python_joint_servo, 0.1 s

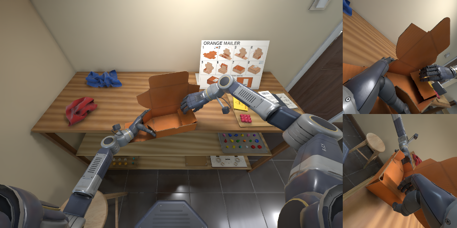R joints 35 73 -87 62 114 -63 -94, 577 -102 867, 28 14 -95, -24 97 8, 39, tips 15 20 124, 21 75 125, 4 74 125, -12 74 122, -27 76 109. L joints 77 20 -88 79 113 -38 -12, 521 81 847, 14 -98 -13, -99 -14 1, 96, tips 15 33 109, 21 -126 110, 4 -126 111, -12 -123 112, -27 -119 90. Torso joints 555. Base. Head 0 50. Camera 107 -1 1411, 64 0 -77, 0 -100 0
right.servo_j([0.611, 1.266, -1.520, 1.075, 1.998, -1.097, -1.648])
right.gripper.move(0.039)
right.move_thumb(0.015, 0.020, 0.124)
right.move_index(0.021, 0.075, 0.125)
right.move_middle(0.004, 0.074, 0.125)
right.move_ring(-0.012, 0.074, 0.122)
right.move_little(-0.027, 0.076, 0.109)
left.servo_j([1.343, 0.351, -1.532, 1.372, 1.975, -0.655, -0.210])
left.gripper.move(0.096)
left.move_thumb(0.015, 0.033, 0.109)
left.move_index(0.021, -0.126, 0.110)
left.move_middle(0.004, -0.126, 0.111)
left.move_ring(-0.012, -0.123, 0.112)
left.move_little(-0.027, -0.119, 0.090)
torso.move(0.555)
base.move(0.000, 0.000, 0.000)
head.move(-0.001, 0.879)

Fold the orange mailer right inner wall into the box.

right.servo_j([0.698, 1.207, -1.559, 1.234, 1.853, -0.905, -1.694])
right.move_index(0.021, 0.074, 0.125)
right.move_middle(0.004, 0.075, 0.125)
left.servo_j([1.353, 0.326, -1.536, 1.341, 1.992, -0.661, -0.190])
left.move_thumb(0.016, 0.031, 0.110)
left.move_index(0.021, -0.125, 0.111)
left.move_ring(-0.012, -0.121, 0.112)
left.move_little(-0.028, -0.118, 0.091)
torso.move(0.554)
